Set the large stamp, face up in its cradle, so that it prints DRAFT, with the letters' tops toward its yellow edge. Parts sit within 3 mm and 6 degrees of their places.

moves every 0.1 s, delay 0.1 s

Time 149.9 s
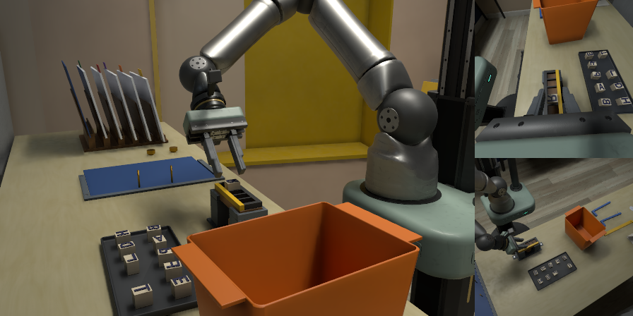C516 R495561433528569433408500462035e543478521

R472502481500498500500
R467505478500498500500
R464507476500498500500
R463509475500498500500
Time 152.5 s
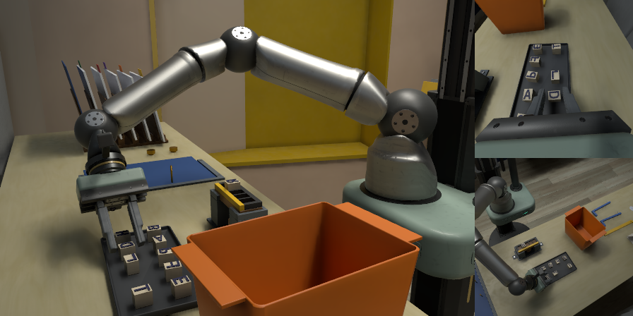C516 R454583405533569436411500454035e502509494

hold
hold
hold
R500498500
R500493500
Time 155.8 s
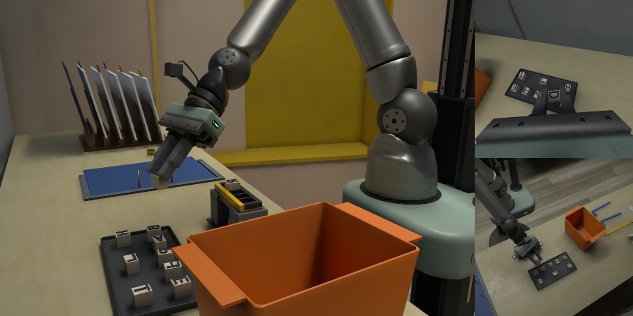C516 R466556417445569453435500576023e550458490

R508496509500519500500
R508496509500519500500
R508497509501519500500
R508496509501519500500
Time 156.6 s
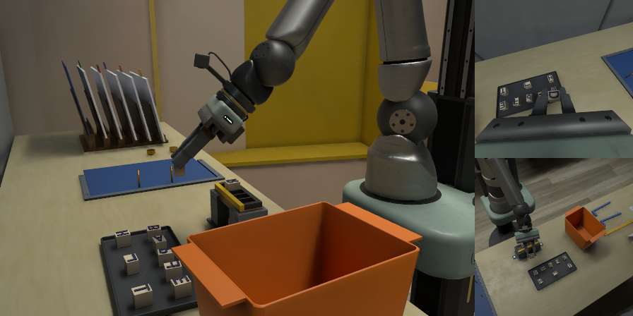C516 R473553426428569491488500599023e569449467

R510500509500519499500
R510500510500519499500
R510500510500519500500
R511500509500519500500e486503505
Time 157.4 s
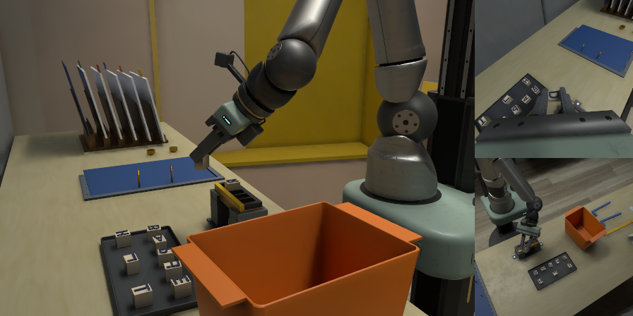C516 R482553434436569532545500589023e564451467

R512502509500519500500
R512503509500519500500e476508504
R511503508500519500500e475508504
R512503509500519500500
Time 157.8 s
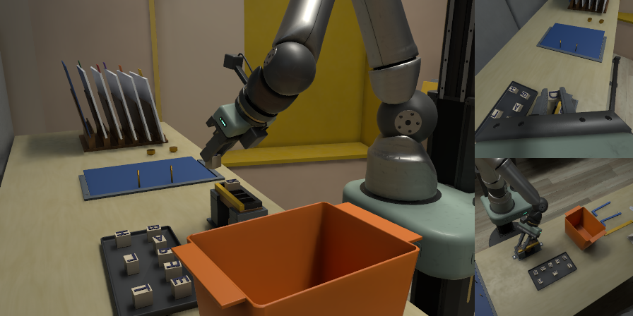C516 R487554438448569549569500573023e555453468

R512504507500519500500
R510504507500519500500
R508504506501519500500e474513503
R507505504500517500500e473514504
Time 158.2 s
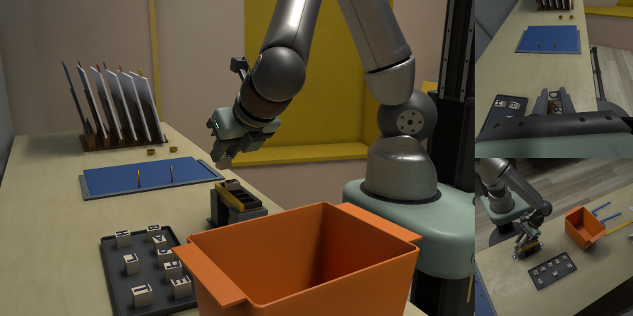C516 R492555441464569562587500550023e546457467

R503508502500510500500e482510502
R501508500
R500507500
R500505500
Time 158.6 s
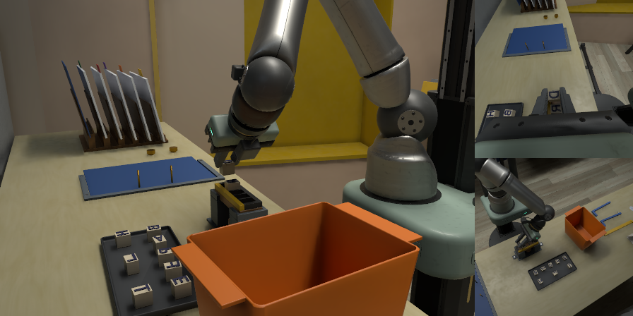C516 R494558442472569567592500538023e537461468

hold
hold
hold
R500505500
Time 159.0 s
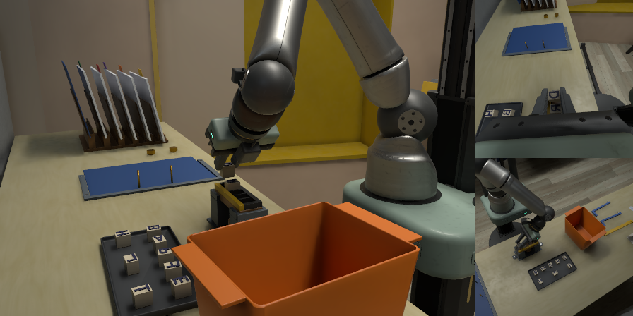C516 R494559442472569567592500539023e536462468

R501510500500501500500
R501512500
R500511500
R500510500
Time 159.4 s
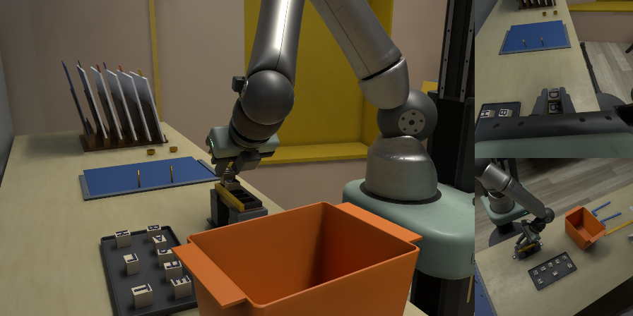C516 R494563442472569567593500538023e533464468

R500508500
R500504500
hold
hold
R500501500499500499512
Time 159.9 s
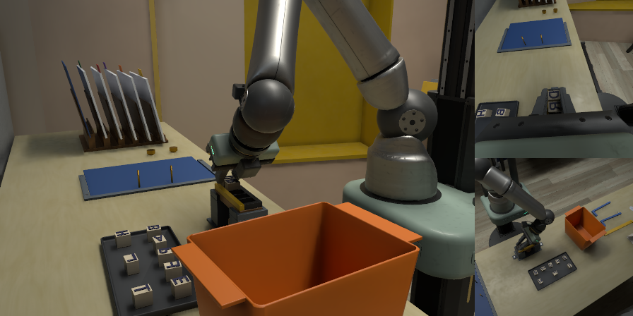C516 R494566442472569567593500538023e531466467

hold
R500501500500500500500
hold
R500496500
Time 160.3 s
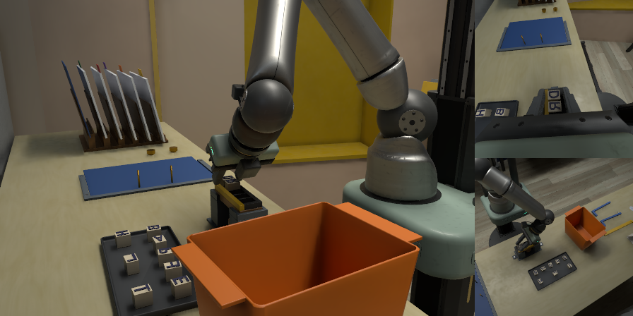C516 R494566442473569567593500538035e531466467

R500487500
R498485499500498500500
R496489497500493500500
R493494495500488500500e512492500
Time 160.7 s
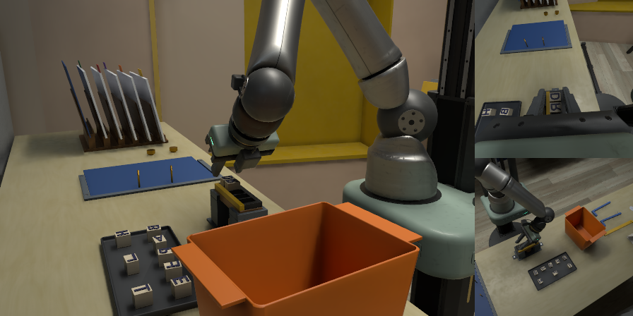C516 R493562441471569566591500540035e534464468

R490496492500484500500
R488497489500482500500
R486498488499482500500
R486500488499482500500
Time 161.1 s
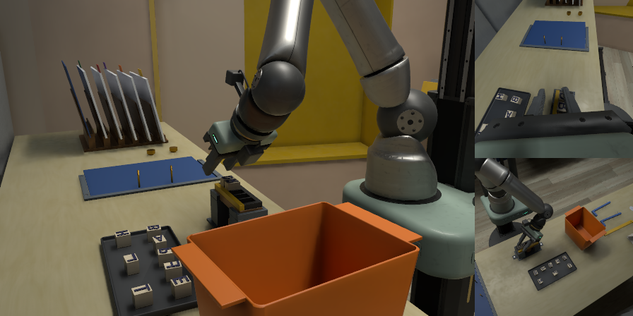C516 R489560438456570557579500561035e538461469

R486501487500481500500
R486502487500481500500
R486503487500481500500
R486504487500481500500e503499505
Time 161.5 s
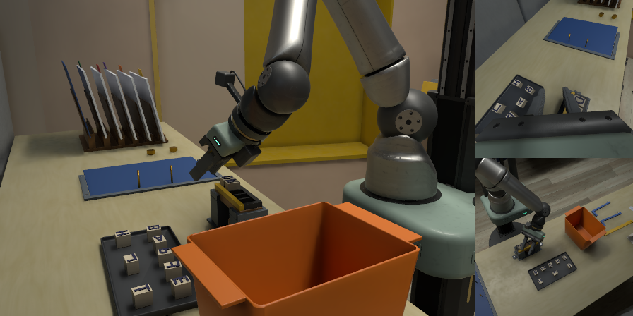C516 R482561432442570542558500581035e539460471

R487505486499481500500e503499506
R487505487499481500500e500501508
R487506487500482499500e497502509
R487507486500482500500e496504509
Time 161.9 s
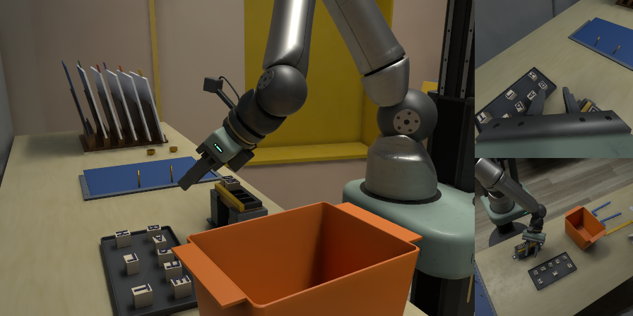C516 R476563426433570523533500594035e540460474

R487508486499481500500e495505510
R488508487500481500500
R489508487500481500500
R489509486499481500500
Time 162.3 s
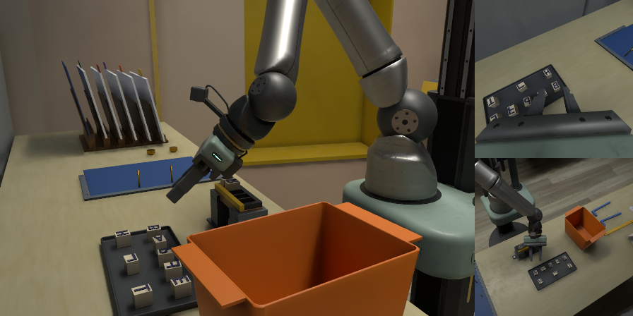C516 R471566420429570504505500600035e537462478

R488510486499481499500
R489510487500482499500
R491510488500482500500
R492510490500483500500
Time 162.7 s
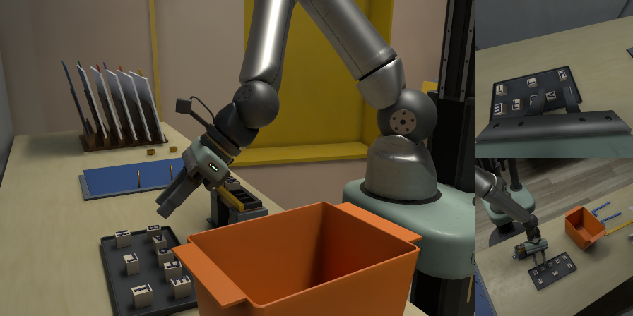C516 R466570414432571483476500597035e532467485

R494511493500486500500e490510510
R497510495500491500500
R499509498
R500506499
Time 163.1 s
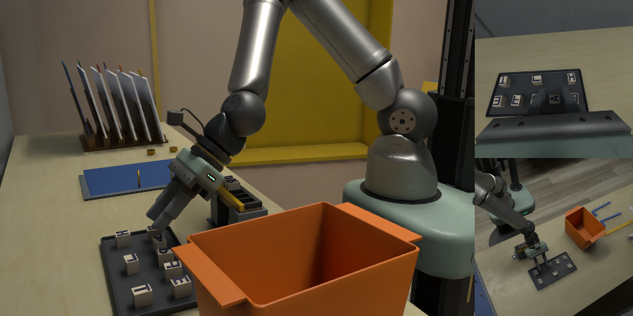C516 R464575411436571472459500591035e527472489

hold
hold
hold
R500507500
R501514500
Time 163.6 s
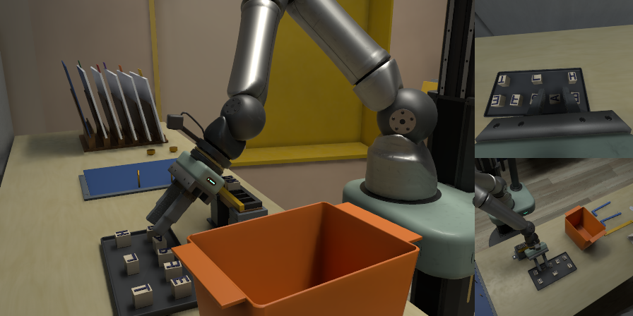C516 R464576411436571472460500591035e526473490

R501515499
R501511499
R500507500
hold
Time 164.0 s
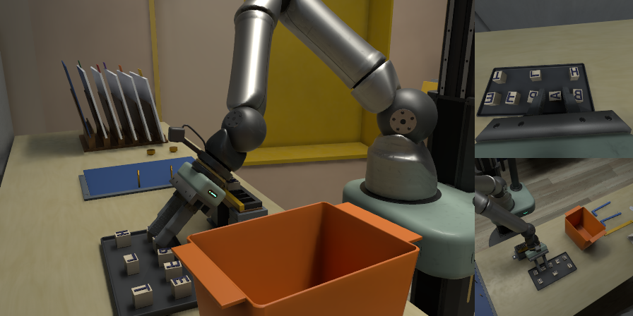C516 R464582410436571472460500591035e521478491

hold
R500500500500500500480
hold
hold
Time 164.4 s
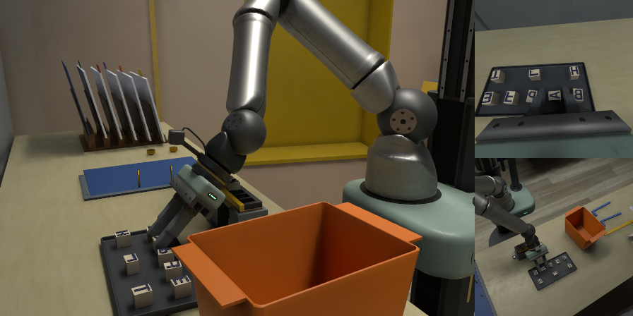C516 R464582411436571472460500592030e520479491

hold
R500499500
R500493500
R500486500
R500481500e518482495
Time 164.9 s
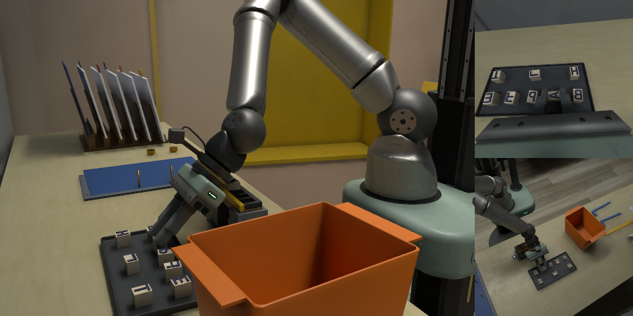C516 R464581411436571472460500591023e521478491

R500479500e520480494
R500485500e514487496
Re505496499
hold
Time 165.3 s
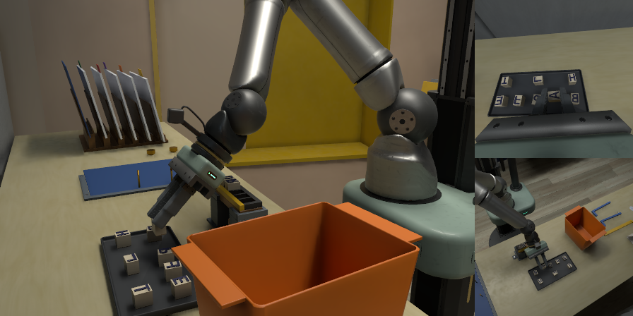C516 R464573411436571472460500591023e528471489

hold
R502492502500505500500
R504484504500510500500
R507482505500514500500
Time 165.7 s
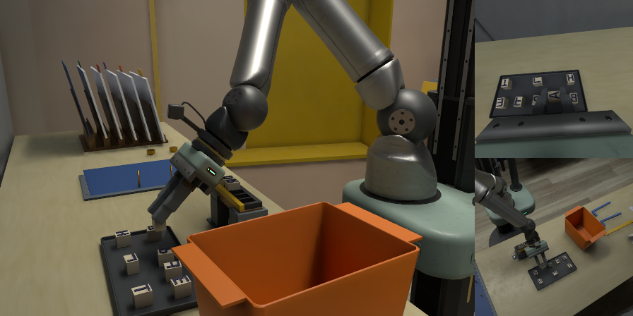C516 R465571411434571475464500593023e530470488

R509483507500517500500e519483481
R511484509500518500500e519483480
R513485509500519500500e518486482
R513487510500519500500e515489484
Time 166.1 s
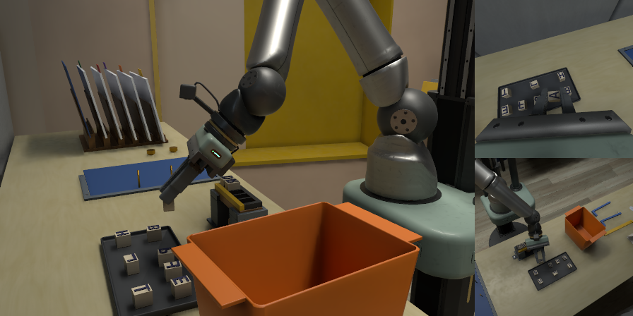C516 R469563415430571492489500599023e538462481

R514488509501519500500e513491485
R513489510501519500500e510493486
R513490509500519500500
R514491510500519500500
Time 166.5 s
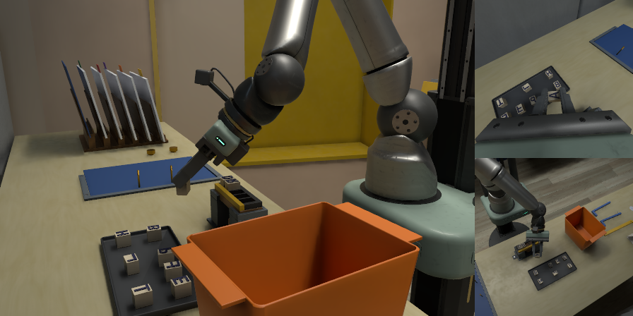C516 R475558419431571513518500598023e544458474

R515493509500518500500
R515493509500518500500
R514494509500519500500
R514496509501519500500
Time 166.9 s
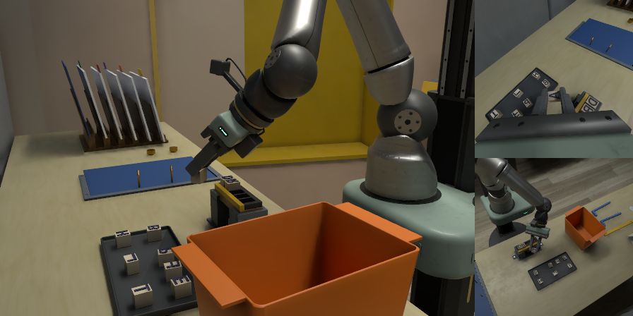C516 R482555423437571531545501589023e546457470

R515497509501519500500
R516498509500519500500e497501491
R515499509500518500500e497502492
R515500508500518500500e494503494
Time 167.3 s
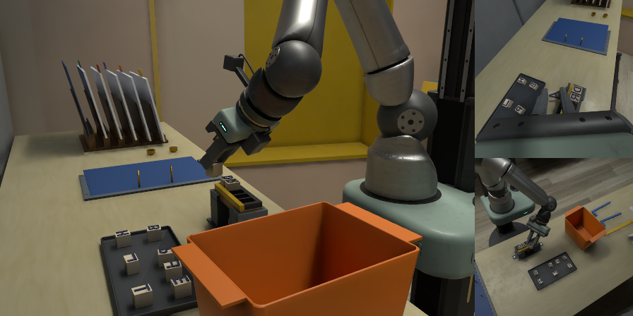C516 R488554427448571548569501573023e544457467

R516502508500519499500e492504494
R515503508500519500500
R513504507500518500500
R510505505500515500500
